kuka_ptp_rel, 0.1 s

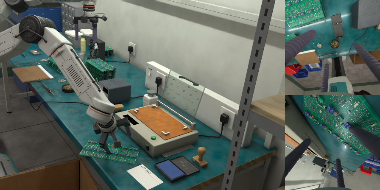R joints 135 35 -51 77 81 -83 -15, 513 -696 43, 44 36 -82, -64 -52 -57, 116. L joints 128 -10 49 39 7 -117 77, 690 -71 295, 0 0 -100, 0 -100 0, 116. Torso joints 567. Camera -51 -1662 748, 53 74 -41, 83 -56 7

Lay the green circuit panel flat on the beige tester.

R: PTP_REL {A1 -0.17, A2 0.39, A3 0.32, A4 0.06, A5 0.17, A6 0.41, A7 -0.44}
